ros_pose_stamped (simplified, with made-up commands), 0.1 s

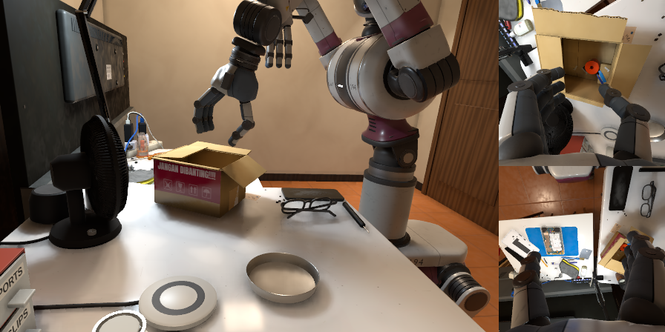R 457 46 326, 0 0 -100, 0 100 0, 126, tips 0 -75 145, 23 74 147, 0 74 147, -23 74 147. L 607 258 168, 28 -15 -95, -82 48 -32, 52, tips 0 36 145, 23 -34 146, 0 -34 146, -23 -34 146. Camera 641 975 301, -14 -95 -28, -99 13 6
right_pose: {position: {x: 0.4573, y: 0.0460, z: 0.3257}, orientation: {x: 0.000, y: 1.000, z: 0.000, w: 0.000}}
right_gripper: {position: 0.1261}
right_thumb: {thumb_x: 0.0000, thumb_y: -0.0753, thumb_z: 0.1451}
right_index: {index_x: 0.0230, index_y: 0.0736, index_z: 0.1467}
right_middle: {middle_x: 0.0000, middle_y: 0.0736, middle_z: 0.1467}
right_ring: {ring_x: -0.0230, ring_y: 0.0736, ring_z: 0.1467}
left_pose: {position: {x: 0.6074, y: 0.2583, z: 0.1680}, orientation: {x: -0.491, y: 0.856, z: -0.137, w: 0.083}}
left_gripper: {position: 0.0523}
left_thumb: {thumb_x: 0.0000, thumb_y: 0.0359, thumb_z: 0.1450}
left_index: {index_x: 0.0230, index_y: -0.0336, index_z: 0.1461}
left_middle: {middle_x: 0.0000, middle_y: -0.0341, middle_z: 0.1463}
left_ring: {ring_x: -0.0230, ring_y: -0.0341, ring_z: 0.1463}

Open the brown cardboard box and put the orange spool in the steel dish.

right_pose: {position: {x: 0.4576, y: 0.0465, z: 0.3253}, orientation: {x: 0.000, y: 1.000, z: 0.000, w: 0.000}}
left_pose: {position: {x: 0.6436, y: 0.2376, z: 0.1575}, orientation: {x: -0.484, y: 0.842, z: -0.204, w: 0.118}}
left_gripper: {position: 0.0521}
left_thumb: {thumb_x: 0.0000, thumb_y: 0.0353, thumb_z: 0.1454}
left_index: {index_x: 0.0230, index_y: -0.0337, index_z: 0.1461}
left_ring: {ring_x: -0.0230, ring_y: -0.0341, ring_z: 0.1462}
